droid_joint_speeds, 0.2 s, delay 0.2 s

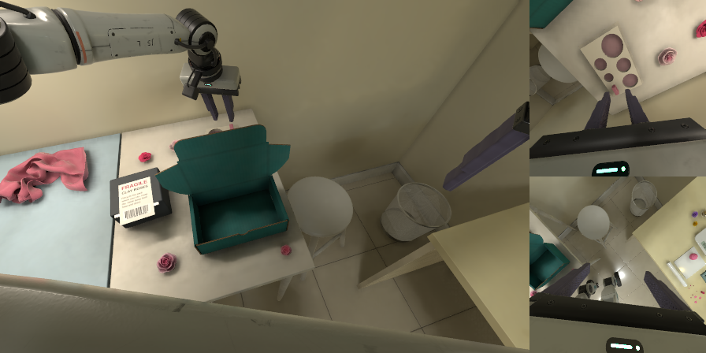R joints 99 68 -66 135 -72 111 -85, 312 -276 318, 13 -6 -99, -42 -91 0, 128. L joints 93 24 -111 62 -87 63 39, 652 195 116, 25 0 -97, 0 100 0, 36. Torso joints 391. Base. Head 7 55. Camera 141 9 569, 57 7 -82, 13 -99 0

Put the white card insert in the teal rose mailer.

[0.00, 0.00, 0.00, 0.00, 0.00, 0.00, 0.00, 0.00, -0.16, -0.27, -0.04, -0.41, -0.05, -0.02, 0.38, 0.72, 0.000, 0.000, 0.000, 0.00, 0.00, 0.00]
